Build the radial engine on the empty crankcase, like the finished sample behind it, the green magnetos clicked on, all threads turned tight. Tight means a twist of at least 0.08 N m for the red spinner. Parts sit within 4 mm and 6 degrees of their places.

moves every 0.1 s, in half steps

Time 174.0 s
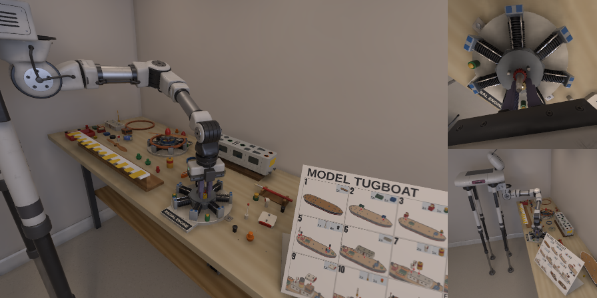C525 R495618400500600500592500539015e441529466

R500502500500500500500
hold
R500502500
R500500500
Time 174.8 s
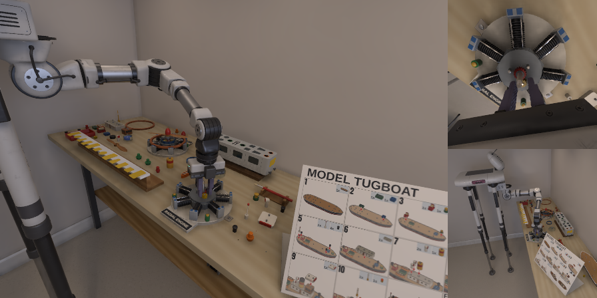C525 R495614400500600500592500539023e440527466

R505422505500492500515
R522430515500470500500
R539452526502448502500
R551476536500430502500
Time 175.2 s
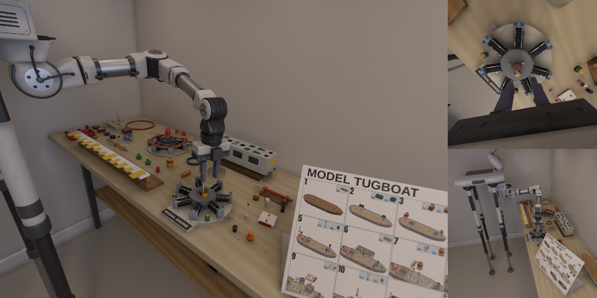C525 R500600403500600500582500557038e439519467

R555494541500420500500
R556502545500418500500
R556502545500418500500
R556500547500418500500
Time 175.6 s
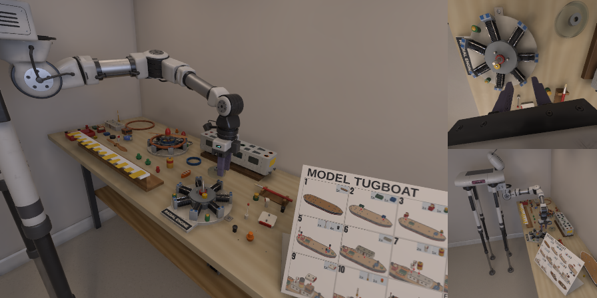C525 R511599412500600500536500593038e441520465

R553500549502418500500
R551500552502418500500
R549500552500418500500
R548500554500418500500
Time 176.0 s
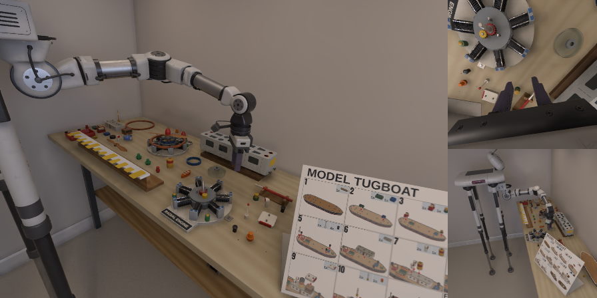C525 R522599423500600500476500597038e443521463

R543508549500426500500
R529522535500448500500
R515534519500470500500
R507534507
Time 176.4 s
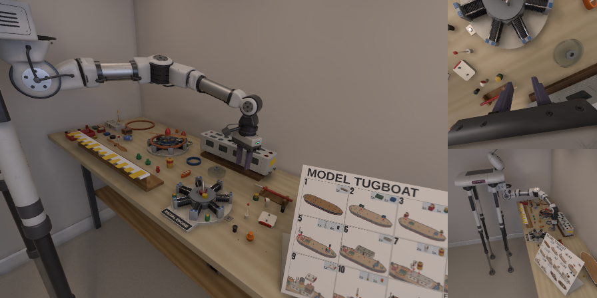C525 R529603431500600500439500579038e445524460

R502528500502496498500
R500514500
R500504500500500500500
hold
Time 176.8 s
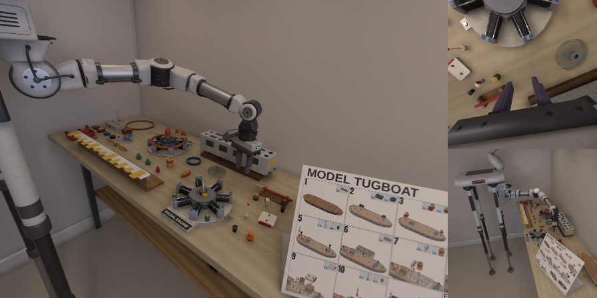C525 R529606431500600500438500578038e445526459

R500500500
hold
B500498500
B501494500
B502491500
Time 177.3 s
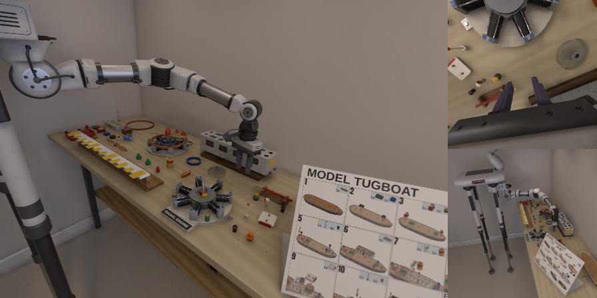C525 R530606431500600500438500578038e446526459

B502488500
B502485500
B502481500
B503478499
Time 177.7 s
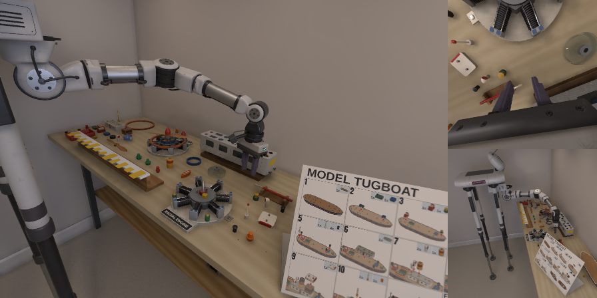C525 R535606428500600500438500578038e452526456

B504476499
B504473500
B504471500
B505468500
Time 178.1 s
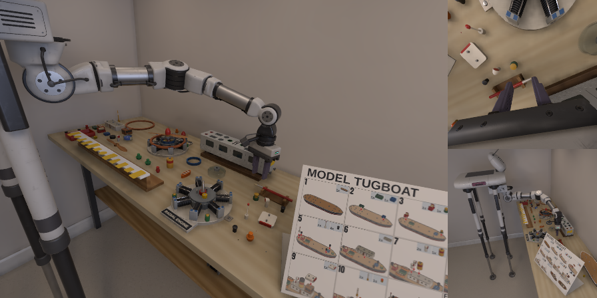C525 R545606422500600500438500579038e462526450

B505466499
B506463499
B506462499
B506460500
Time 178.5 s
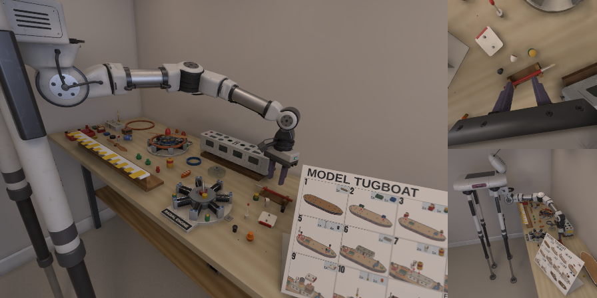C525 R559606414500600500438500579038e476526443

B506458500
B506457500
B506456499
B507455499
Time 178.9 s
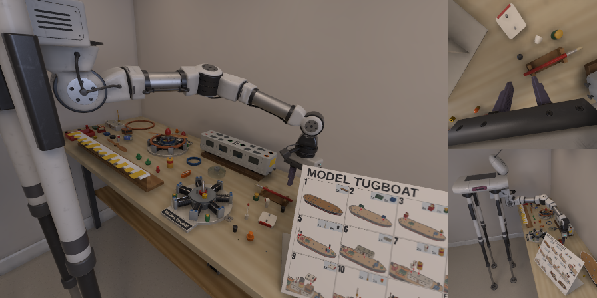C525 R576606405500600500438500579038e492526434

B507454499
B507454500
B507454500
B507454499
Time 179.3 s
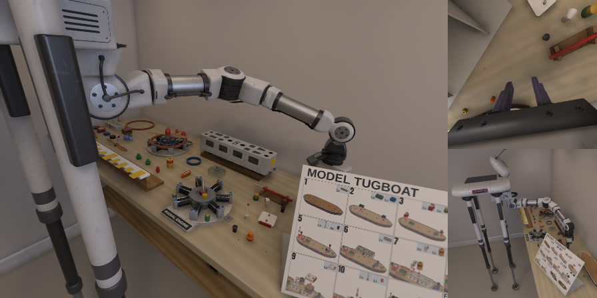C525 R591606396500600500438500579038e510526424

B507454499
B506455499
B506456500
B506456500
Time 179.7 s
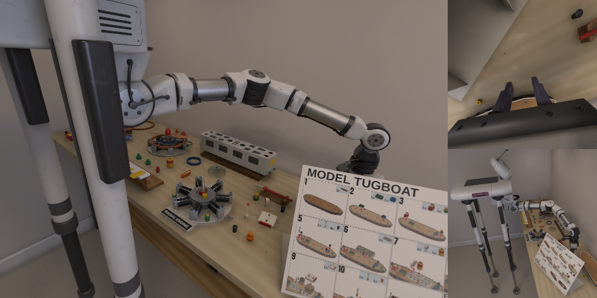C525 R610606385500600500439500579038e527526414

B507457500
B506459499
B506461499
B506463499
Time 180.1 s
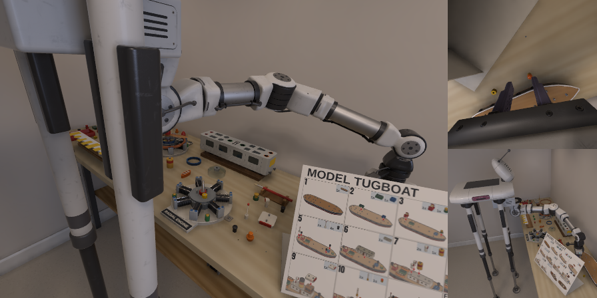C525 R626606376500600500439500579038e543526406

B505465500
B505467500
B505469500
B504471499
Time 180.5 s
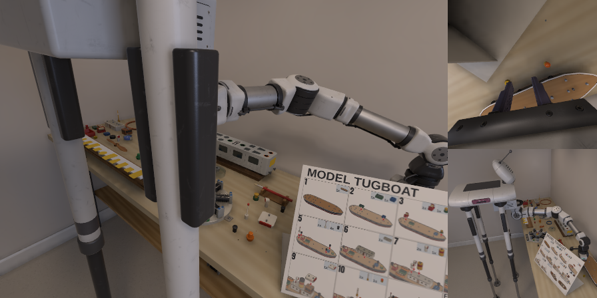C525 R637606370500600500439500579038e556526399

B503474499
B503477500
B503480500
B503483500
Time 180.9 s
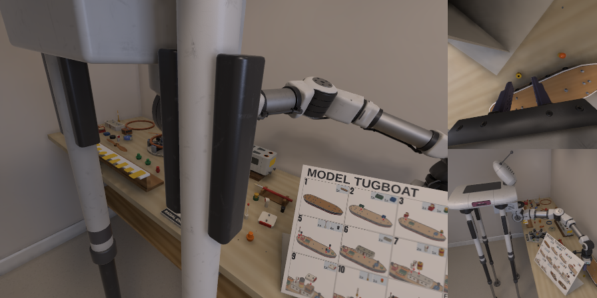C525 R648606364500600500439500579038e565526393

B502487500
B502490500
B501493500
B501496500
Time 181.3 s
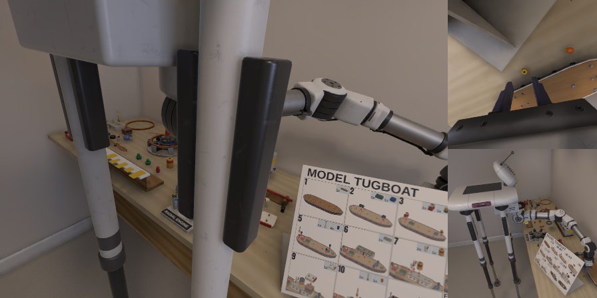C525 R652606362500600500439500579038e569526391

hold
hold
hold
hold
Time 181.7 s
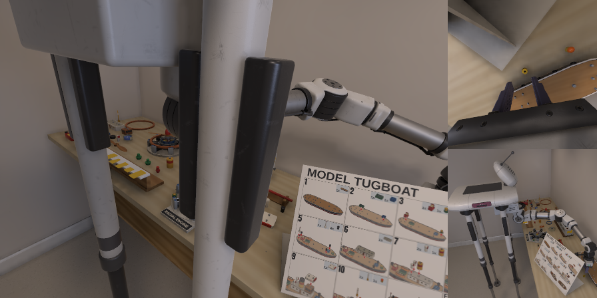C525 R652606362500600500439500579038e569526391

hold
R499512508
R496524514
R496532512500498500500
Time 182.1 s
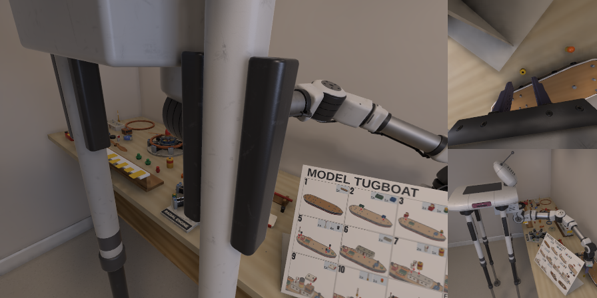C525 R652610363500600500439500579038e569527392

R499536504
R500542500
R500544500
R500536500
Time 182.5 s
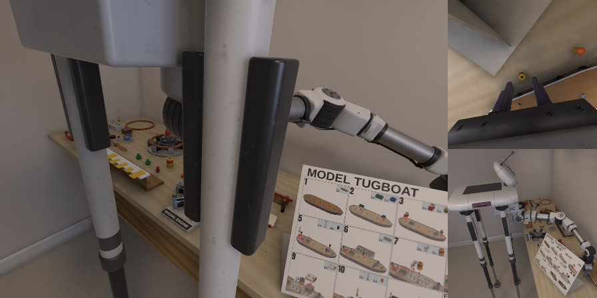C525 R652617364500600500438500579038e569532391

R500522500
R500510500
hold
hold
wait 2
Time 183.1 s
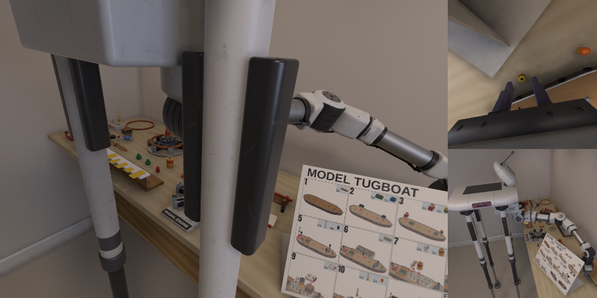C525 R652620364500600500438500579038e570534390

R498510498
R498522498
R498530498
R500530500
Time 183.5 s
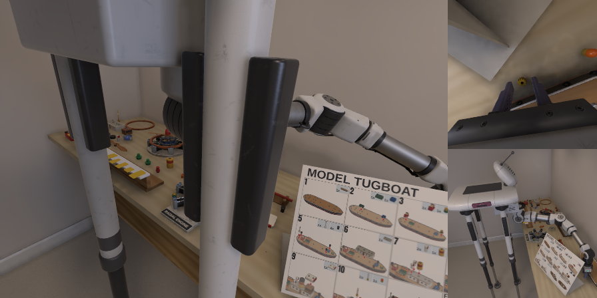C525 R652624363500600500438500579038e570536390

R500522500
R500514500
hold
hold
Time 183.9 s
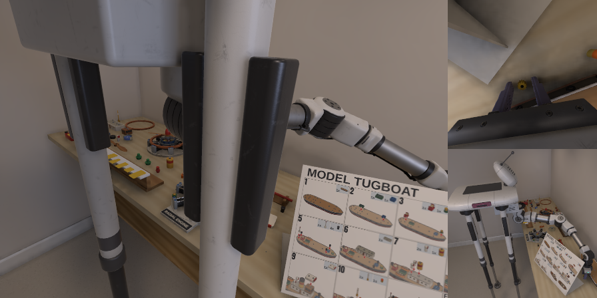C525 R651628363500600500438500579038e570538389

hold
R500500500500500500470
hold
hold
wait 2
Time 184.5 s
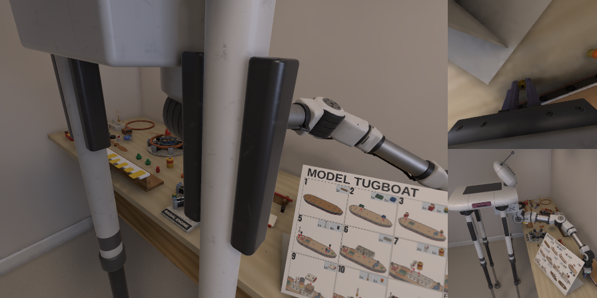C525 R651628363500600500438500579015e570538389

hold
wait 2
R500492500
R500476500
R500454500
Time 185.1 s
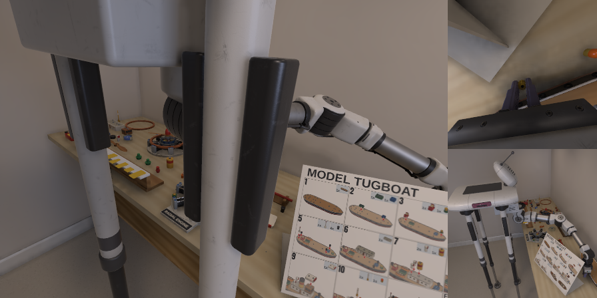C525 R652625363500600500438500579015e570537390

R500430500
R498408502
R491390503500498500500
R479384505500496500500
